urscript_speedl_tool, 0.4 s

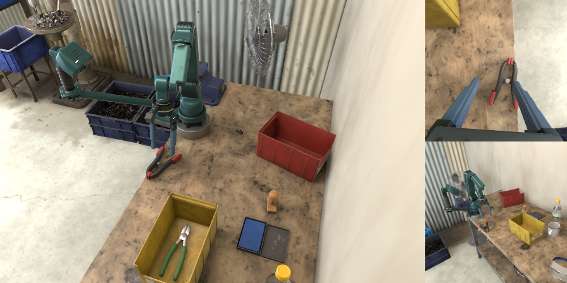R -175 779 767, -8 97 -24, -89 3 45, 65. Camera 899, 0 70 72, 100 1 0

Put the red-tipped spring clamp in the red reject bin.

speedl(in_tool([-0.063, 0.047, 0.054, -0.04, -0.13, 0.07]), a=5)
rq_move(49)
